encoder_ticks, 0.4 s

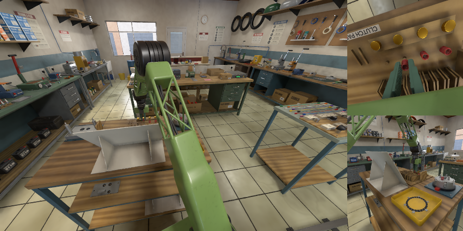R joints -6 39 94 0 47 19, 896 95 44, 1 0 -100, -22 -98 -1, 17. Torso joints 540. Base. Head -22 32. Camera 23 162 623, 78 -31 -54, -37 -93 0
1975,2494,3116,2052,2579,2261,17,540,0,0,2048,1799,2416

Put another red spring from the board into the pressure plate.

1998,2453,3105,2052,2630,2239,11,540,0,0,2048,1799,2416
